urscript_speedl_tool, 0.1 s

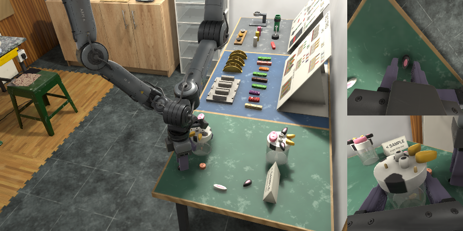R 28 764 826, 62 24 -75, -77 0 -64, 71. L -43 779 740, 0 100 0, -26 0 97, 30. Base. Camera 806, -6 61 79, 100 9 0

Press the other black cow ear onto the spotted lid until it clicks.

speedl(in_tool([0.000, 0.000, 0.000, 0.00, 0.00, 0.00]), a=5) # right
rq_move(76) # right
speedl(in_tool([-0.002, -0.001, 0.028, 0.00, 0.00, 0.00]), a=5) # left
rq_move(174) # left
set_base([0.000, 0.000, 0.00])
